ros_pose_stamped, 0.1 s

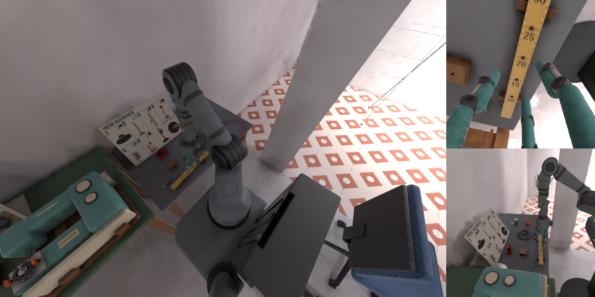R 418 -82 77, -1 21 -98, -49 -85 -18, 66. Camera -13 115 874, 37 -43 -82, -76 -65 0
pose: {position: {x: 0.4181, y: -0.0822, z: 0.0768}, orientation: {x: -0.963, y: 0.249, z: 0.031, w: 0.102}}
gripper: {position: 0.0659}

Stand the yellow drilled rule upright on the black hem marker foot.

pose: {position: {x: 0.4155, y: -0.0797, z: 0.0770}, orientation: {x: -0.968, y: 0.224, z: 0.034, w: 0.112}}
